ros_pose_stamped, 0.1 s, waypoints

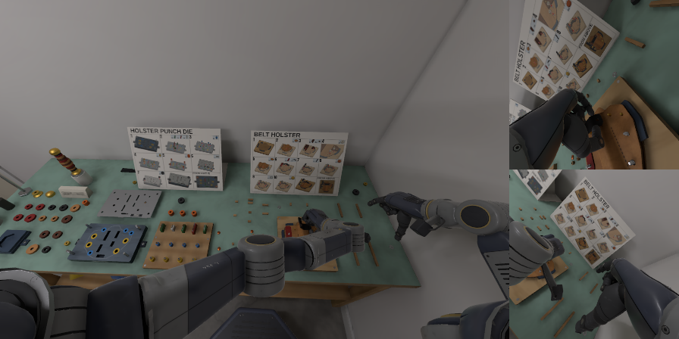R 408 -379 231, 0 0 -100, 94 34 0, 71, tips 15 -12 123, 15 105 123, 6 44 74, -10 40 66, -22 39 60. L 454 -193 52, 0 36 -93, -100 -2 -1, 12, tips 17 -28 107, 18 -65 108, 7 -45 63, -10 -43 56, -22 -42 51. Base. Head 3 48. Camera 112 1 768, 67 4 -74, 5 -100 0
right_pose: {position: {x: 0.4077, y: -0.3794, z: 0.2315}, orientation: {x: -0.575, y: -0.818, z: 0.000, w: 0.001}}
right_gripper: {position: 0.0714}
right_thumb: {thumb_x: 0.0151, thumb_y: -0.0119, thumb_z: 0.1229}
right_index: {index_x: 0.0153, index_y: 0.1054, index_z: 0.1234}
right_middle: {middle_x: 0.0060, middle_y: 0.0436, middle_z: 0.0742}
right_ring: {ring_x: -0.0103, ring_y: 0.0404, ring_z: 0.0661}
right_little: {little_x: -0.0215, little_y: 0.0392, little_z: 0.0596}
left_pose: {position: {x: 0.4536, y: -0.1934, z: 0.0516}, orientation: {x: -0.702, y: 0.688, z: 0.126, w: 0.130}}
left_gripper: {position: 0.0116}
left_thumb: {thumb_x: 0.0174, thumb_y: -0.0280, thumb_z: 0.1067}
left_index: {index_x: 0.0177, index_y: -0.0646, index_z: 0.1079}
left_middle: {middle_x: 0.0066, middle_y: -0.0446, middle_z: 0.0629}
left_ring: {ring_x: -0.0097, ring_y: -0.0428, ring_z: 0.0555}
left_little: {little_x: -0.0217, little_y: -0.0416, little_z: 0.0512}
base: {forward: 0.0000, left: 0.0000, turn_left: 0.000}
head: {pan: 0.052, tilt: 0.838}

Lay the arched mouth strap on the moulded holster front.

right_pose: {position: {x: 0.4169, y: -0.3639, z: 0.2265}, orientation: {x: -0.596, y: -0.801, z: -0.028, w: 0.047}}
right_gripper: {position: 0.0467}
right_thumb: {thumb_x: 0.0151, thumb_y: 0.0051, thumb_z: 0.1221}
right_index: {index_x: 0.0153, index_y: 0.0871, index_z: 0.1203}
right_middle: {middle_x: 0.0059, middle_y: 0.0434, middle_z: 0.0747}
right_ring: {ring_x: -0.0103, ring_y: 0.0405, ring_z: 0.0661}
right_little: {little_x: -0.0212, little_y: 0.0392, little_z: 0.0595}
left_pose: {position: {x: 0.4533, y: -0.1884, z: 0.0666}, orientation: {x: -0.702, y: 0.688, z: 0.126, w: 0.130}}
left_gripper: {position: 0.0000}
left_thumb: {thumb_x: 0.0176, thumb_y: -0.0317, thumb_z: 0.1046}
left_index: {index_x: 0.0188, index_y: -0.0588, index_z: 0.1057}
left_middle: {middle_x: 0.0066, middle_y: -0.0446, middle_z: 0.0628}
left_ring: {ring_x: -0.0098, ring_y: -0.0430, ring_z: 0.0552}
left_little: {little_x: -0.0208, little_y: -0.0402, little_z: 0.0525}
base: {forward: -0.0001, left: -0.0006, turn_left: 0.000}
head: {pan: 0.054, tilt: 0.838}
